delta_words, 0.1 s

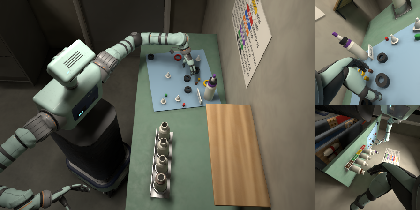R -305 1058 241, 76 53 -37, 43 0 90, 81, tips 13 -10 103, 18 89 104, 3 90 105. L 199 1219 1079, 0 100 -1, -61 1 79, 66, tips 12 0 105, 20 -79 105, 6 -79 105. Base. Camera 1306, 0 83 55, 100 0 0

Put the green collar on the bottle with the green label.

R right 0t500500500i500500500m500500500 L right 8 down 11 away 65 tipaway 1 ccw 3 open 1t500499500i500500500m500501500 B500500500
